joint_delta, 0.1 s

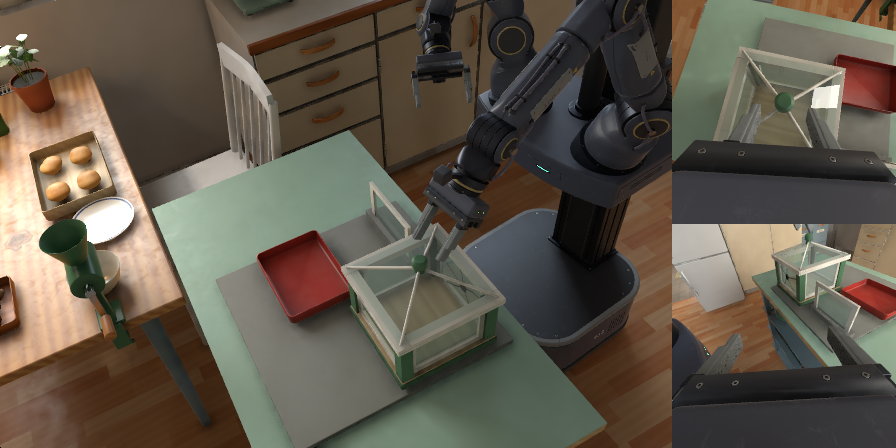R joints 40 3 2 146 68 58 26, 313 -154 225, 49 79 -37, 84 -54 -1, 110. L joints -35 38 -44 87 12 27 171, 643 206 254, 60 1 -80, 1 -100 0, 58. Torso joints 487. Camera 1130 807 1131, -31 -62 -72, -83 54 -11

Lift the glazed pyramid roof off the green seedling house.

L513542488480571490448490
